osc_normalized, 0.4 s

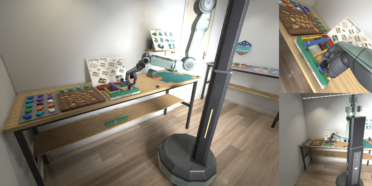R 551 216 103, 3 0 -100, 100 -1 3, 24, tips 11 34 148, 32 76 150, 8 79 150, -14 50 69. Base. Camera -40 1166 488, 43 -81 -39, -88 -47 1

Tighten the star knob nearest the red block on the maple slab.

[0.000, -0.001, 0.003, 0.000, 0.000, 0.000, 0.51, -0.011, -0.040, 0.005, 0.000, 0.031, 0.003, 0.000, 0.031, 0.004, 0.000, -0.007, 0.007, 0.000, 0.000, -0.001]
